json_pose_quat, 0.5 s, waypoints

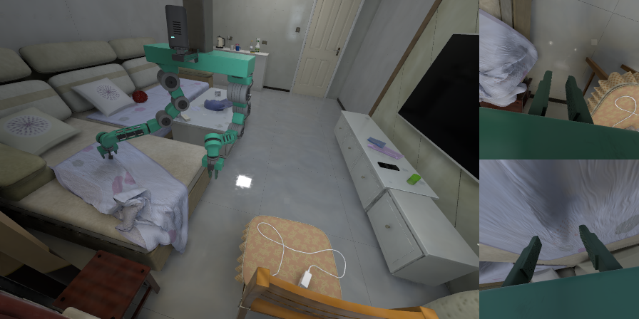R 283 -647 473, -23 -50 -83, 91 -41 0, 70. L 360 221 618, 1 0 -100, -3 100 0, 26. Base. Camera 1012 506 1334, -76 -17 -63, -28 96 9
{"right": {"position": [0.283, -0.647, 0.473], "rotation": [0.156, 0.803, 0.522, -0.242], "gripper": 0.070}, "left": {"position": [0.360, 0.221, 0.618], "rotation": [0.007, -0.016, 1.000, 0.000], "gripper": 0.026}, "base": [0.000, 0.000, 0.000]}

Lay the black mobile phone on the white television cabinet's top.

{"right": {"position": [0.277, -0.661, 0.442], "rotation": [0.157, 0.803, 0.523, -0.241]}}
